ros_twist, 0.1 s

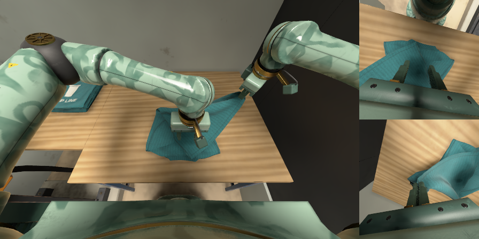R 490 -246 240, 23 0 -97, -71 68 -17, 4. L 345 -29 171, 0 1 -100, 0 100 1, 49. Base. Head 0 55. Camera 145 0 566, 57 0 -82, 0 -100 0

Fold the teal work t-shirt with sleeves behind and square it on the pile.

right_twist: {linear: {x: 0.152, y: -0.067, z: 0.018}, angular: {x: -0.11, y: -0.16, z: 0.45}}
right_gripper: {position: 0.000}
left_twist: {linear: {x: -0.004, y: -0.119, z: -0.039}, angular: {x: 0.00, y: 0.00, z: 0.00}}
left_gripper: {position: 0.049}
cmd_vel: {linear: {x: 0.000, y: 0.000}, angular: {z: 0.00}}
head: {pan: 0.00, tilt: 0.00}
